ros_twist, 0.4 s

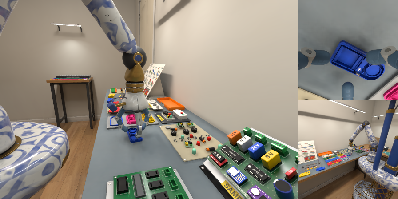R 438 90 28, 0 1 -100, -8 100 0, 54, tips 0 -35 137, 30 17 137, -31 17 137. Base. Camera 378 -347 265, 23 94 -26, 97 -24 2

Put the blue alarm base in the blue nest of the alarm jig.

twist: {linear: {x: -0.001, y: 0.002, z: -0.054}, angular: {x: 0.00, y: 0.00, z: 0.00}}
gripper: {position: 0.045}
thumb: {thumb_x: 0.000, thumb_y: 0.012, thumb_z: -0.010}
index: {index_x: -0.009, index_y: -0.005, index_z: -0.010}
middle: {middle_x: 0.009, middle_y: -0.005, middle_z: -0.011}
cmd_vel: {linear: {x: 0.000, y: 0.000}, angular: {z: 0.000}}
